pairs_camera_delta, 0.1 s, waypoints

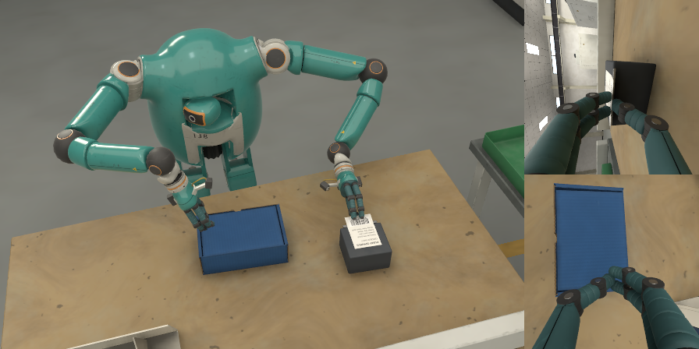R -151 132 1567, 44 71 56, 12 57 -82, 0, tips 0 -4 144, 12 4 146, -12 6 146. L 274 120 1663, 15 80 -59, 2 59 81, 0, tips 0 7 145, 12 -7 146, -12 -7 146. Base. Camera 2180, -5 -72 -69

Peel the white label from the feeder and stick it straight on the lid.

R: position x=+0 y=-1 z=+0 thumb thumb_x=+0 thumb_y=+2 thumb_z=+0 index index_x=+0 index_y=-2 index_z=-1 middle middle_x=+0 middle_y=-1 middle_z=-1 | L: position x=-1 y=-11 z=-8 thumb thumb_x=+0 thumb_y=-9 thumb_z=-5 index index_x=+0 index_y=+8 index_z=-3 middle middle_x=+0 middle_y=+8 middle_z=-3 | base forward=+0 left=+0 turn_left=+0.0
